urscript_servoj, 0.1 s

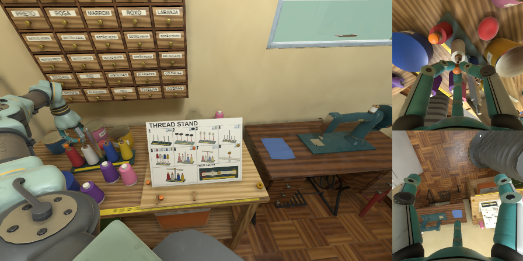R joints 154 56 -113 102 -111 150 76, 336 -336 1405, 0 0 -100, 0 100 0, 142, tips 0 -82 147, 71 41 147, -71 41 147. L joints 67 89 -83 43 -107 94 -41, 241 804 1019, 0 0 -100, 82 57 0, 11, tips 0 12 146, 12 -7 146, -13 -8 146. Torso joints 490. Base. Camera 94 50 1535, 63 43 -65, 57 -82 0
servoj([2.6932, 0.9816, -1.9803, 1.7858, -1.9319, 2.6103, 1.3252]) # right
rq_move(0) # right
set_thumb([0.000, -0.082, 0.147]) # right
set_index([0.071, 0.041, 0.147]) # right
set_middle([-0.071, 0.041, 0.147]) # right
servoj([1.1724, 1.5535, -1.4524, 0.7430, -1.8590, 1.6491, -0.7174]) # left
rq_move(235) # left
set_thumb([0.000, 0.012, 0.146]) # left
set_index([0.012, -0.007, 0.146]) # left
set_middle([-0.013, -0.008, 0.146]) # left
set_torso([0.490])
set_base([0.000, 0.000, 0.0000])

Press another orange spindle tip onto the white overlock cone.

servoj([1.1438, 1.5487, -1.4704, 0.7401, -1.8059, 1.6022, -0.7026]) # left
rq_move(241) # left
set_thumb([0.000, -0.008, 0.134]) # left
set_index([-0.013, 0.007, 0.128]) # left
set_middle([0.013, 0.007, 0.127]) # left
